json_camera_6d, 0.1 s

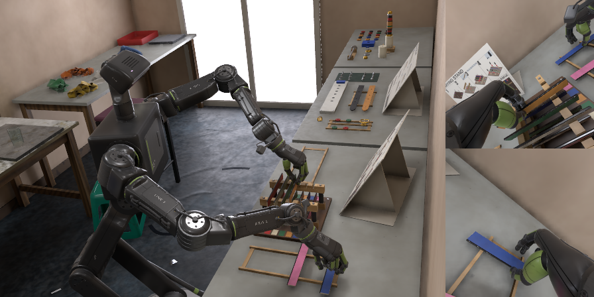R 327 364 1429, 13 88 46, 92 7 -39, 36, tips 15 21 124, 24 72 126, 6 72 125, -10 40 66, -21 39 59. L 267 115 1689, 17 88 44, -91 -3 41, 0, tips 15 -39 124, 24 -54 125, 7 -53 125, -10 -42 56, -22 -41 51. Base. Camera 1051, -13 -88 -45
{"right": {"position": [0.327, 0.364, 1.429], "rotation": [0.376, -0.475, 0.796, 0.918, 0.070, -0.391], "gripper": 0.036, "thumb": [0.015, 0.021, 0.124], "index": [0.024, 0.072, 0.126], "middle": [0.006, 0.072, 0.125], "ring": [-0.010, 0.040, 0.066], "little": [-0.021, 0.039, 0.059]}, "left": {"position": [0.267, 0.115, 1.689], "rotation": [-0.375, 0.470, -0.799, -0.911, -0.029, 0.411], "gripper": 0.000, "thumb": [0.015, -0.039, 0.124], "index": [0.024, -0.054, 0.125], "middle": [0.007, -0.053, 0.125], "ring": [-0.010, -0.042, 0.056], "little": [-0.022, -0.041, 0.051]}, "base": [0.000, 0.000, 0.000]}

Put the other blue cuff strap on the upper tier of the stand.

{"right": {"position": [0.327, 0.375, 1.434], "rotation": [0.376, -0.471, 0.798, 0.917, 0.069, -0.392], "gripper": 0.036, "thumb": [0.015, 0.021, 0.124], "index": [0.024, 0.072, 0.126], "middle": [0.006, 0.071, 0.125], "ring": [-0.010, 0.040, 0.065], "little": [-0.021, 0.039, 0.059]}, "left": {"position": [0.269, 0.120, 1.694], "rotation": [-0.395, 0.470, -0.789, -0.901, -0.028, 0.434], "gripper": 0.000, "thumb": [0.016, -0.049, 0.120], "index": [0.023, -0.049, 0.123], "middle": [0.006, -0.048, 0.123], "ring": [-0.010, -0.042, 0.056], "little": [-0.021, -0.041, 0.051]}, "base": [0.000, 0.000, 0.000]}
